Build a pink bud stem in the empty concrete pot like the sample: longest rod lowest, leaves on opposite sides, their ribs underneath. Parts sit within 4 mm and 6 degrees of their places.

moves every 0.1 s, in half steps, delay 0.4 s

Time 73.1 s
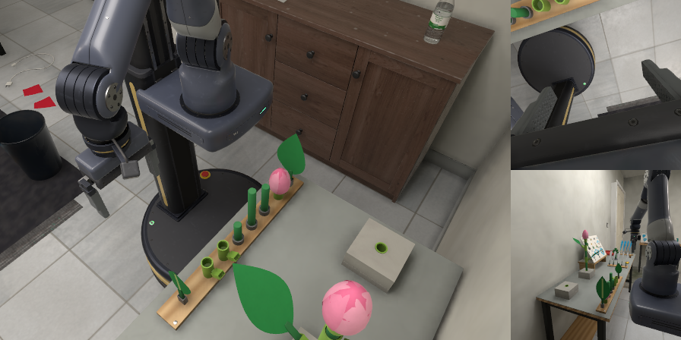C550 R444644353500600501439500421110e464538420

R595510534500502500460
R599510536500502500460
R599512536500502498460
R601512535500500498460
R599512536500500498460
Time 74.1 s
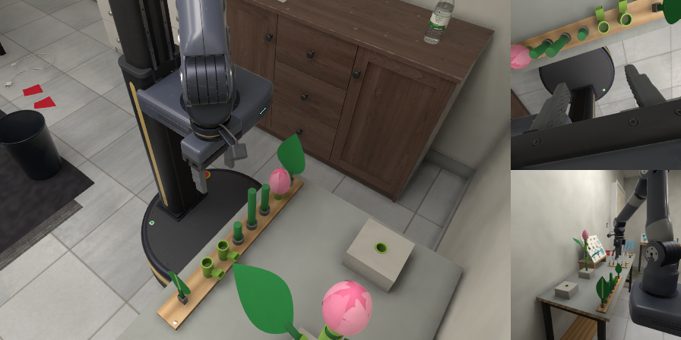C550 R488649368499600500438499421063e477535431

R510504503
hold
R498498500500502500500
hold
R500500500
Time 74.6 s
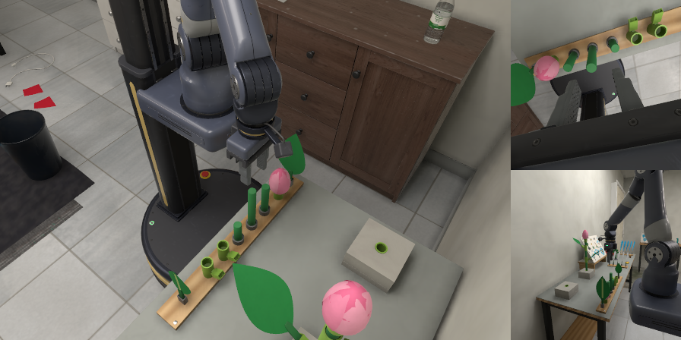C550 R502654372500600500438500421043e481536429

R500506502
R499530506
R498556512500498500500
R496574515
R496582517500498500500
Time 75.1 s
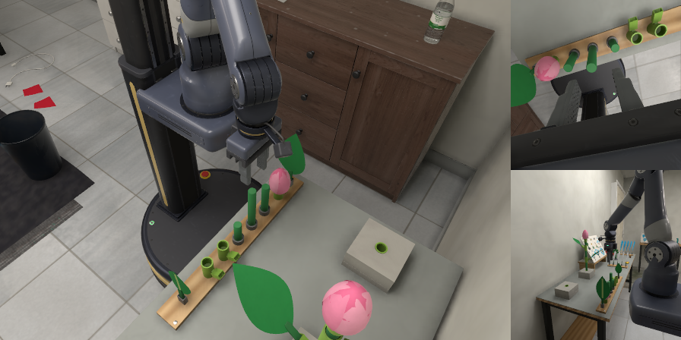C550 R502655373500600500438500422043e481536429

R498580514
R499572508
R499556504
R500540502
R500522500
